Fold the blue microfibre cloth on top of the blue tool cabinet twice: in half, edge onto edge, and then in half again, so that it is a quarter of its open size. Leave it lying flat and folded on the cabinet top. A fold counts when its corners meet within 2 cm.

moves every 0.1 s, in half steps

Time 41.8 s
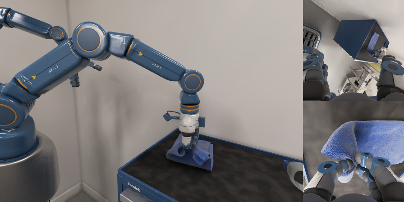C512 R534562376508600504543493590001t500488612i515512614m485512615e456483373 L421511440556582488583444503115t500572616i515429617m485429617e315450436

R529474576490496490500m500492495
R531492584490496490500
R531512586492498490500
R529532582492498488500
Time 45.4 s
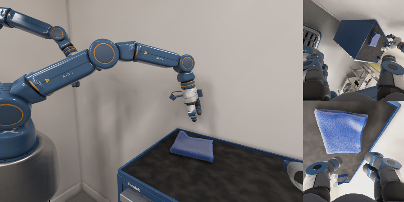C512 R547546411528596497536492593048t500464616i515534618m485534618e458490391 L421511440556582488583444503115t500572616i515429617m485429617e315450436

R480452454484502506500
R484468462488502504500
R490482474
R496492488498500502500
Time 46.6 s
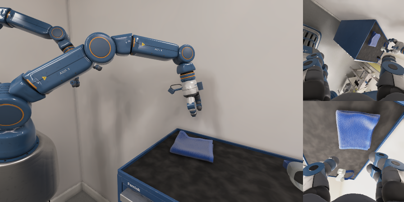C512 R544540404525596490537500593059t500458616i515541617m485541618e455486389 L421511440556582488583444503115t500572616i515429617m485429617e315450436

done
